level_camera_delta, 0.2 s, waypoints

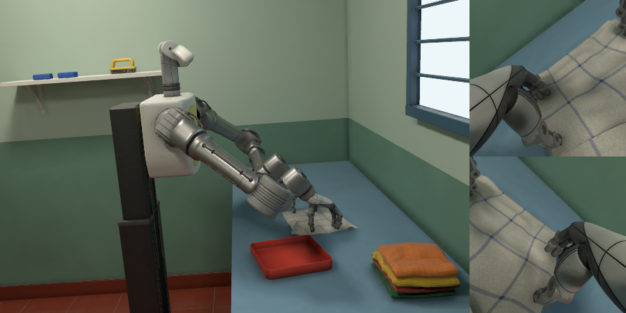R 289 662 1642, 2 100 1, 98 -2 22, 73, tips 11 6 134, 25 95 135, 6 95 135, -11 96 132. L 249 665 1850, 1 100 1, -99 1 -16, 73, tips 11 -6 134, 25 -96 135, 7 -96 135, -12 -96 131. Base. Camera 1482, -2 22 98, 100 7 0

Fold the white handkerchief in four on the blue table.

R500503500500500500499t500500500i500500500m500500500r500500500 L500505500500500500499t500500499i500500500m500500500r500500500 B500501500
